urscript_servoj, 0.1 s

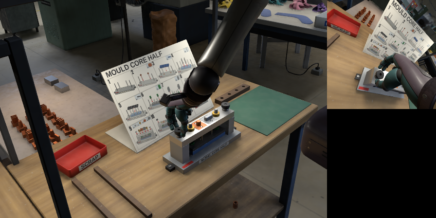R joints -8 58 29 106 62 -39 -52, 524 225 129, 0 0 -100, 100 0 0, 34, tips 15 22 124, 23 71 126, 6 71 125, -10 40 66, -21 39 59. Torso joints 879. Base. Camera -212 664 702, 76 -41 -50, -50 -87 -6
servoj([-0.1347, 1.0041, 0.4989, 1.8454, 1.0771, -0.6760, -0.9004])
rq_move(164)
set_thumb([0.015, 0.022, 0.124])
set_index([0.023, 0.071, 0.126])
set_middle([0.006, 0.071, 0.125])
set_ring([-0.010, 0.040, 0.066])
set_little([-0.021, 0.039, 0.059])
set_torso([0.879])
set_base([0.000, 0.000, 0.0000])

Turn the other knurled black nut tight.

servoj([0.0579, 1.0137, 0.5380, 1.8613, 0.5677, -0.3376, -1.0534])
rq_move(163)
set_thumb([0.015, 0.021, 0.124])
set_middle([0.006, 0.072, 0.125])
set_little([-0.021, 0.039, 0.060])
set_base([0.000, 0.000, 0.0001])
